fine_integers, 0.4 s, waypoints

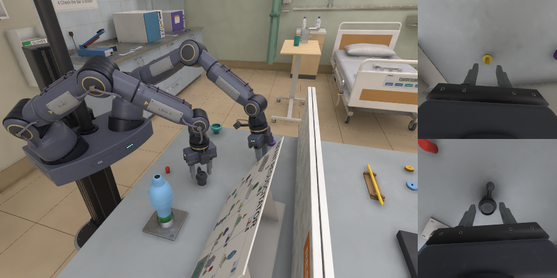R 520 124 46, -1 0 -100, 44 90 0, 54. L 666 334 52, 21 1 -98, -5 100 0, 41. Base. Camera 967 -387 625, -53 66 -53, 80 60 -3
51972,12389,4602,-7131,-30520,-15,5410,66609,33446,5193,-789,29272,82,4050,0,0,0

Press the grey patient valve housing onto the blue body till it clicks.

51922,12376,4626,-7130,-30517,-6,373,66608,33445,5193,-789,29273,80,4050,-7,11,0
